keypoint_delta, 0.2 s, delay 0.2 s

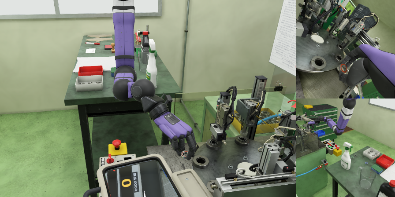R 116 499 603, 21 95 -21, 67 -30 -68, 23, tips 15 28 122, 24 67 122, 7 67 123, -8 29 64, -17 31 56. Base. Camera 668, 0 46 89, 100 -1 0

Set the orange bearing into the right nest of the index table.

R559504414479500521465518543t501510497i499493499m500497499r500499499l501500502 B500500500
